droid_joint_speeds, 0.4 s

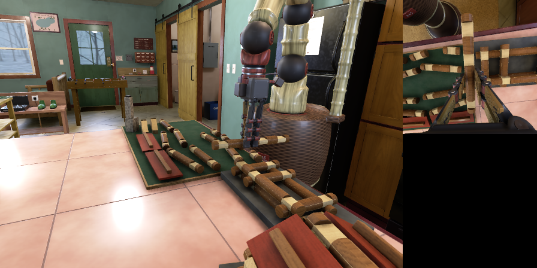R joints -16 6 31 101 -1 41 41, 517 134 109, 1 -1 -100, 43 90 0, 24. Torso joints 293. Camera 1075 524 331, -66 -69 -30, -73 68 1

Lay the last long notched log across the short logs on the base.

[-0.14, 0.04, -0.02, -0.06, 0.01, 0.02, -0.60, 1.00, 0.000]
